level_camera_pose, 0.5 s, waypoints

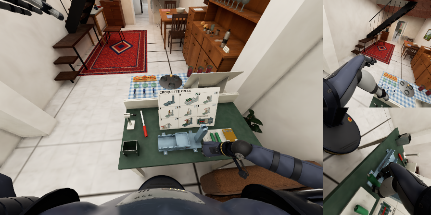R 270 655 201, 21 87 44, -96 28 -10, 7, tips 15 32 124, 15 63 125, 7 45 62, -10 43 56, -22 42 50. L -285 54 366, 46 65 61, 72 13 -68, 96, tips 15 12 123, 21 -106 124, 4 -106 125, -13 -107 122, -28 -104 102. Base. Head -1 52. Camera 1526, 0 78 62, 100 0 0
R568664300521587544404528490007t500500500i500500500m500500500r500500500l500500500 L429514341546565561572513432096t500500500i500500500m500500500r500500500l500500500 B500500500 E500500

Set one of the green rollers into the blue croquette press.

R528665312552572547421562493000t502516495i502485495l501500500
